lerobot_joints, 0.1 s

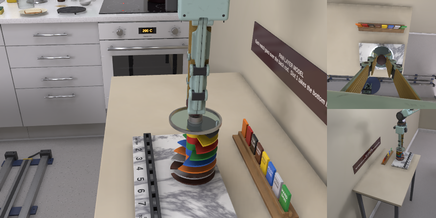R joints 13 39 85 0 56 169, 865 -188 1084, 0 0 -100, -4 -100 0, 35. Torso joints 145. Base. Camera 779 -788 1377, 3 88 -47, 100 -4 0
{"j1.pos": 12.8, "j2.pos": 38.9, "j3.pos": 85.5, "j4.pos": 0.2, "j5.pos": 55.8, "j6.pos": 169.4, "grip.pos": 20, "t1.pos": 144.6, "forward.pos": 0.0, "left.pos": 0.0, "turn_left.pos": 0.0}

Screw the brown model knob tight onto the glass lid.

{"j1.pos": 12.8, "j2.pos": 38.9, "j3.pos": 85.4, "j4.pos": 0.2, "j5.pos": 55.8, "j6.pos": 169.4, "grip.pos": 26, "t1.pos": 144.6, "forward.pos": 0.1, "left.pos": -0.1, "turn_left.pos": 0.0}
